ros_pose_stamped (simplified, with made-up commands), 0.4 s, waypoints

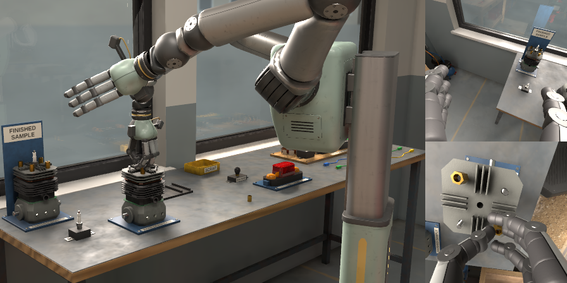R 576 16 202, 1 0 -100, -99 17 -1, 7, tips 0 -10 143, 23 -2 141, 0 15 147, -23 -2 141. L 471 420 470, 86 -7 -50, -8 -100 0, 126, tips 0 76 145, 23 -74 147, 0 -74 147, -23 -74 147. Base. Camera -253 1536 661, 36 -91 -22, -93 -37 1
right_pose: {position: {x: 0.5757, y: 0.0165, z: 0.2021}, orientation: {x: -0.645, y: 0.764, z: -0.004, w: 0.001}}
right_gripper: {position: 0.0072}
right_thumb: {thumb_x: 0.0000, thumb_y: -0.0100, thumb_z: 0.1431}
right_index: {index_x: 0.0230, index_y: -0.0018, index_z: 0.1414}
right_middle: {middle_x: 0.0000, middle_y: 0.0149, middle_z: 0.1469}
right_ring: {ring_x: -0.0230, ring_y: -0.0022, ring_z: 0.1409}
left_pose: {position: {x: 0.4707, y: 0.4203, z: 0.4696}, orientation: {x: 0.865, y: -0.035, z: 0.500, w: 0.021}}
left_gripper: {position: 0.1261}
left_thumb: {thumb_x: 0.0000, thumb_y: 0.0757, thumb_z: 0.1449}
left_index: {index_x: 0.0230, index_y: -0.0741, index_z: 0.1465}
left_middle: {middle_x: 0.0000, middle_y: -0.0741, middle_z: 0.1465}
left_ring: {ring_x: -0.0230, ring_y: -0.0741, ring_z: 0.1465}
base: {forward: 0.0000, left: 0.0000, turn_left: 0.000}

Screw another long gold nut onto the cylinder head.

right_pose: {position: {x: 0.5753, y: 0.0157, z: 0.2020}, orientation: {x: -0.516, y: 0.856, z: -0.003, w: 0.000}}
right_gripper: {position: 0.0000}
right_thumb: {thumb_x: 0.0000, thumb_y: 0.0087, thumb_z: 0.1326}
right_index: {index_x: 0.0230, index_y: -0.0024, index_z: 0.1413}
right_middle: {middle_x: 0.0000, middle_y: -0.0061, middle_z: 0.1389}
right_ring: {ring_x: -0.0230, ring_y: -0.0032, ring_z: 0.1409}
left_pose: {position: {x: 0.4704, y: 0.4206, z: 0.4697}, orientation: {x: 0.865, y: -0.035, z: 0.501, w: 0.021}}
base: {forward: -0.0001, left: 0.0001, turn_left: 0.000}
